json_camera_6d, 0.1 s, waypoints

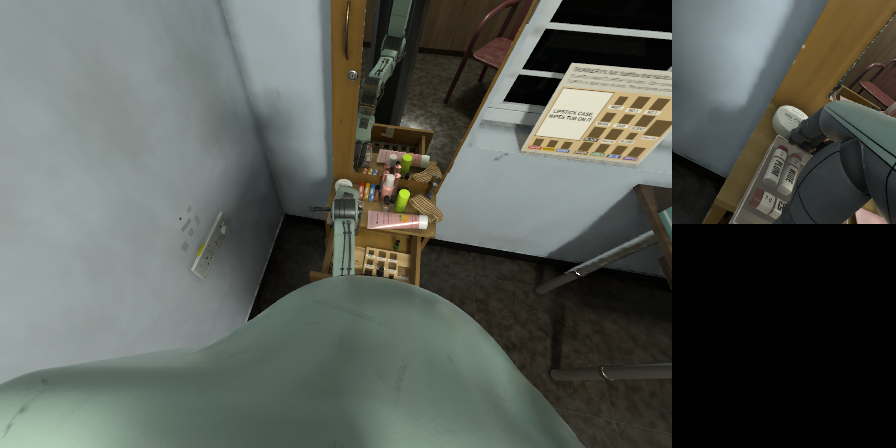R 13 -51 1017, -10 42 90, 25 -87 43, 115, tips 20 -13 147, 27 127 148, 5 123 150, -16 122 145. Base. Camera 1005, 0 -51 -86
{"arm": {"position": [0.013, -0.051, 1.017], "rotation": [-0.963, -0.268, 0.014, 0.248, -0.868, 0.430], "gripper": 0.115, "thumb": [0.020, -0.013, 0.147], "index": [0.027, 0.127, 0.148], "middle": [0.005, 0.123, 0.150], "ring": [-0.016, 0.122, 0.145]}, "base": [0.000, 0.000, 0.000]}

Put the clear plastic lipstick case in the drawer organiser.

{"arm": {"position": [0.013, -0.050, 1.019], "rotation": [-0.963, -0.268, 0.015, 0.248, -0.867, 0.433], "gripper": 0.104, "thumb": [0.020, 0.007, 0.152], "index": [0.026, 0.115, 0.153], "middle": [0.005, 0.119, 0.151], "ring": [-0.016, 0.117, 0.146]}, "base": [0.000, 0.000, 0.000]}
